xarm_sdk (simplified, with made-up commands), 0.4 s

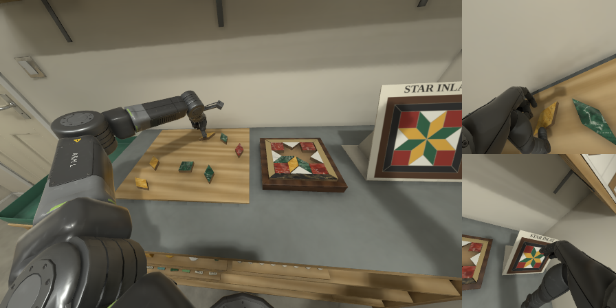R 599 -116 1229, 0 0 -100, 100 0 0, 96, tips 15 -12 123, 21 106 124, 4 106 125, -13 107 122, -28 104 102. L 557 556 877, 0 0 -100, -70 -71 0, 27, tips 16 -17 107, 16 -76 108, 7 -44 74, -10 -40 66, -21 -39 60. Base. Head 36 35. Camera 134 54 1292, 58 48 -66, 58 -81 -8
right.set_servo_cartesian([599.2, -115.7, 1228.8, -179.7, 0.1, 90.0])
right.set_gripper_position(850)
right.move_thumb(14.9, -12.1, 123.1)
right.move_index(21.1, 105.6, 124.2)
right.move_middle(3.9, 106.3, 125.3)
right.move_ring(-12.5, 106.7, 121.6)
right.move_little(-28.1, 104.4, 102.2)
left.set_servo_cartesian([556.8, 555.6, 876.9, 179.8, -0.1, -44.6])
left.set_gripper_position(243)
left.move_thumb(16.2, -17.5, 106.9)
left.move_index(16.3, -76.2, 107.8)
left.move_middle(6.5, -43.5, 73.8)
left.move_ring(-10.0, -40.0, 66.0)
left.move_little(-21.0, -38.8, 59.8)
base.move(0.0, 0.0, 0.0)
head.move(35.9, 34.9)

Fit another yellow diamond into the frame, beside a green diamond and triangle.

right.set_servo_cartesian([599.6, -115.8, 1228.6, -179.7, 0.1, 90.0])
left.set_servo_cartesian([564.5, 550.3, 854.1, 179.8, 0.4, -45.1])
left.move_thumb(16.9, -17.0, 106.9)
left.move_index(16.3, -77.0, 108.0)
left.move_middle(6.5, -43.5, 73.1)
left.move_ring(-10.0, -39.8, 65.9)
left.move_little(-20.6, -38.9, 59.9)
